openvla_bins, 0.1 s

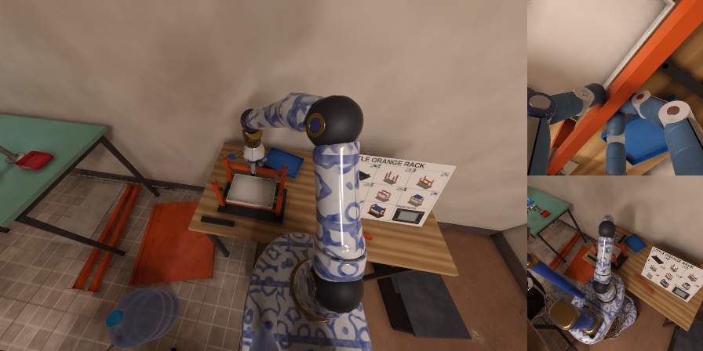R -40 -33 786, 0 60 80, 8 -80 60, 11, tips 0 -19 146, 4 8 145, -10 7 144. Base. Camera 1555, 0 -58 -81

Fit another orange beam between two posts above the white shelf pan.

128 128 128 128 128 128 53 128 123 128 137 132 129 124 131 129 128 128 128
